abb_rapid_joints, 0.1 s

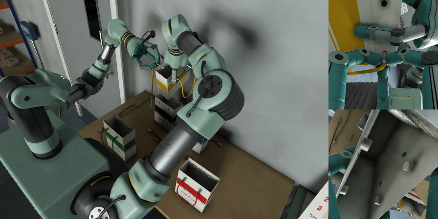R joints 134 15 -107 83 -89 83 -47, 561 0 1340, 42 20 -89, 2 -98 -22, 71, tips 0 -51 147, 34 22 145, -33 21 145. L joints 72 24 -17 92 -108 108 -51, 513 63 1366, 2 -95 -30, 9 -29 95, 6, tips 0 14 133, 10 -5 132, -7 -5 132. Torso joints 453. Base. Camera -44 -408 1801, 59 44 -68, 64 -76 6
T_ROB_R: MoveAbsJ [134.0,14.9,-107.5,82.9,-88.7,82.7,-47.2], vmax, fine, tool0;
T_ROB_R: g_MoveTo 71.1;
T_ROB_R: Set_thumb [0.0,-50.7,146.5];
T_ROB_R: Set_index [34.3,21.9,145.3];
T_ROB_R: Set_middle [-32.9,21.5,145.3];
T_ROB_L: MoveAbsJ [72.2,23.5,-17.1,92.0,-108.5,108.2,-51.5], vmax, fine, tool0;
T_ROB_L: g_MoveTo 6.3;
T_ROB_L: Set_thumb [0.0,13.6,132.7];
T_ROB_L: Set_index [9.7,-5.4,132.2];
T_ROB_L: Set_middle [-7.2,-4.8,132.5];
Set_torso [452.7];
Set_base [0.0,0.0,0.0];

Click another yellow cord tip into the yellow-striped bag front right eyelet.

T_ROB_R: MoveAbsJ [134.0,15.2,-107.4,83.6,-88.9,82.2,-45.9], vmax, fine, tool0;
T_ROB_R: g_MoveTo 54.3;
T_ROB_R: Set_thumb [0.0,-37.6,145.6];
T_ROB_R: Set_index [25.9,13.7,144.5];
T_ROB_R: Set_middle [-24.3,12.3,142.4];
T_ROB_L: MoveAbsJ [72.1,23.2,-17.2,92.2,-108.7,107.9,-51.2], vmax, fine, tool0;
T_ROB_L: g_MoveTo 8.8;
T_ROB_L: Set_thumb [0.0,-4.1,119.2];
T_ROB_L: Set_index [-12.6,7.6,110.6];
T_ROB_L: Set_middle [15.2,8.5,109.7];
